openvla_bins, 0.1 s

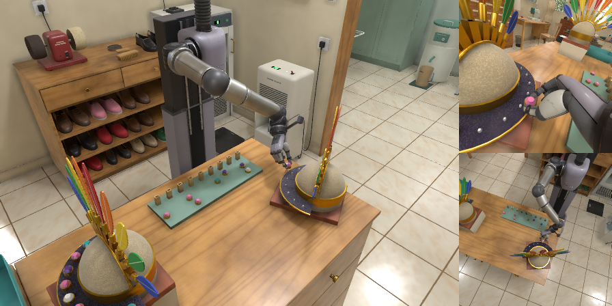R 219 41 1216, 47 86 21, -58 48 -66, 8, tips 13 25 104, 13 55 106, 6 37 56, -9 35 49. Base. Camera 839, -1 -81 -58

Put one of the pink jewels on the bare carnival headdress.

139 128 132 128 125 126 0 128 129 128 128 126 128 128 128 128 128 128 128 128 128 128
